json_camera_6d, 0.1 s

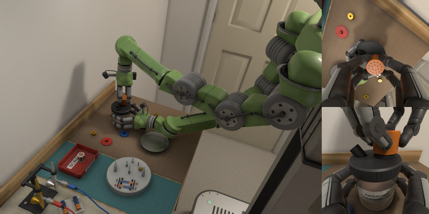R -190 30 1213, -93 -22 30, 38 -53 76, 73, tips 19 -44 147, 18 45 146, -18 46 146, -18 -45 146. L -166 -37 1179, -12 79 60, -17 -61 77, 15, tips 20 14 145, 18 -17 146, -18 -16 146, -18 16 145. Base. Camera 828, 12 -79 -60
{"right": {"position": [-0.190, 0.030, 1.213], "rotation": [0.010, -0.821, -0.572, 0.376, -0.527, 0.763], "gripper": 0.073, "thumb": [0.019, -0.044, 0.147], "index": [0.018, 0.045, 0.146], "middle": [-0.018, 0.046, 0.146], "ring": [-0.018, -0.045, 0.146]}, "left": {"position": [-0.166, -0.037, 1.179], "rotation": [-0.978, 0.010, -0.209, -0.171, -0.613, 0.771], "gripper": 0.015, "thumb": [0.020, 0.014, 0.145], "index": [0.018, -0.017, 0.146], "middle": [-0.018, -0.016, 0.146], "ring": [-0.018, 0.016, 0.145]}, "base": [0.000, 0.000, 0.000]}

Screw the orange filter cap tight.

{"right": {"position": [-0.191, 0.030, 1.213], "rotation": [0.009, -0.822, -0.570, 0.375, -0.525, 0.764], "gripper": 0.058, "thumb": [0.018, -0.014, 0.141], "index": [0.020, 0.000, 0.133], "middle": [-0.016, 0.001, 0.133], "ring": [-0.016, 0.000, 0.132]}, "left": {"position": [-0.167, -0.038, 1.178], "rotation": [-0.952, -0.264, 0.157, 0.283, -0.552, 0.784], "gripper": 0.001, "thumb": [0.018, -0.013, 0.131], "index": [0.018, 0.023, 0.122], "middle": [-0.018, 0.022, 0.123], "ring": [-0.018, -0.022, 0.122]}, "base": [0.000, 0.000, 0.000]}
